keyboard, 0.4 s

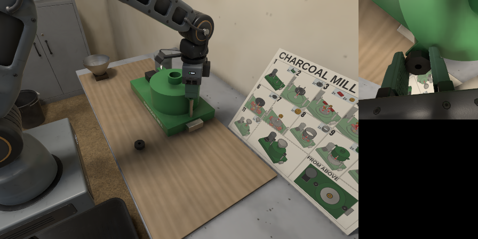R 42 360 531, 0 100 0, 12 0 99, 31. Base. Camera 521, 0 67 74, 100 -1 0

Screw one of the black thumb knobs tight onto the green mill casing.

> e45 x31
